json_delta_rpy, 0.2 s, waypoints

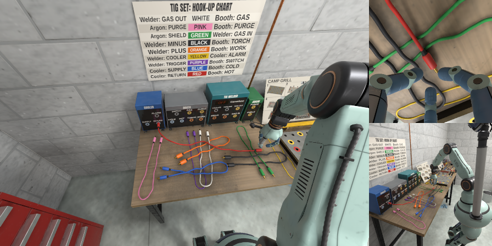R 417 -291 74, 0 -6 -100, 46 -89 5, 26, tips 0 -21 147, 18 11 147, -18 11 147. Base. Head -8 46. Camera 52 199 685, 69 -10 -72, -14 -99 0

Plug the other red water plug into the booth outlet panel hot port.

{"arm": {"position": {"x": -0.6, "y": -4.1, "z": -11.0}, "rotation": {"roll": -0.5, "pitch": 0.0, "yaw": -0.5}, "index": {"index_x": -0.2, "index_y": 0.0, "index_z": -0.1}, "middle": {"middle_x": -0.2, "middle_y": 0.0, "middle_z": -0.1}}}
